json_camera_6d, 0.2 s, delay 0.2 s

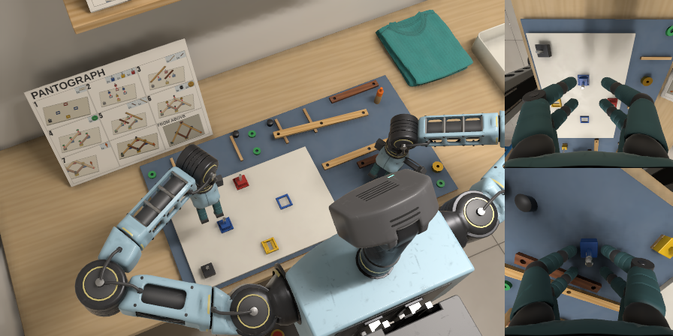R 362 12 1533, 1 44 90, -64 69 -33, 32, tips 19 -24 131, 19 24 131, -19 24 131, -19 -24 131. L -112 90 1361, 1 44 90, -38 -83 41, 33, tips 19 25 131, 19 -25 131, -19 -24 131, -19 24 131. Base. Camera 2242, -1 -44 -90
{"right": {"position": [0.362, 0.012, 1.533], "rotation": [0.768, 0.571, -0.289, -0.640, 0.693, -0.331], "gripper": 0.032, "thumb": [0.019, -0.024, 0.131], "index": [0.019, 0.024, 0.131], "middle": [-0.019, 0.024, 0.131], "ring": [-0.019, -0.024, 0.131]}, "left": {"position": [-0.112, 0.090, 1.361], "rotation": [-0.923, 0.348, -0.162, -0.384, -0.829, 0.407], "gripper": 0.033, "thumb": [0.019, 0.025, 0.131], "index": [0.019, -0.025, 0.131], "middle": [-0.019, -0.024, 0.131], "ring": [-0.019, 0.024, 0.131]}, "base": [0.000, 0.000, 0.000]}

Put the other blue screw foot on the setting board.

{"right": {"position": [0.362, 0.012, 1.534], "rotation": [0.768, 0.571, -0.289, -0.640, 0.694, -0.331], "gripper": 0.023, "thumb": [0.019, -0.019, 0.131], "index": [0.019, 0.018, 0.131], "middle": [-0.019, 0.018, 0.131], "ring": [-0.019, -0.018, 0.131]}, "left": {"position": [-0.112, 0.090, 1.361], "rotation": [-0.923, 0.348, -0.162, -0.384, -0.829, 0.407], "gripper": 0.033, "thumb": [0.019, 0.024, 0.131], "index": [0.019, -0.024, 0.131], "middle": [-0.019, -0.024, 0.131], "ring": [-0.019, 0.024, 0.131]}, "base": [0.000, 0.000, 0.000]}
